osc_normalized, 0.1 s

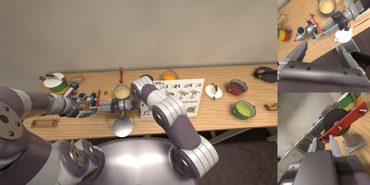R 388 225 172, -1 100 -1, 84 0 -54, 35. L 303 259 341, 42 -12 -90, -65 -73 -20, 94. Base. Head -3 56. Camera 16 -1 864, 56 -3 -83, -5 -100 0

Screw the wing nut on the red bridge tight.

[0.002, -0.001, 0.005, 0.004, 0.190, 0.000, 0.47, 0.000, 0.000, 0.000, 0.000, 0.000, 0.000, -1.00, 0.000, 0.000, 0.000, 0.000, 0.000]
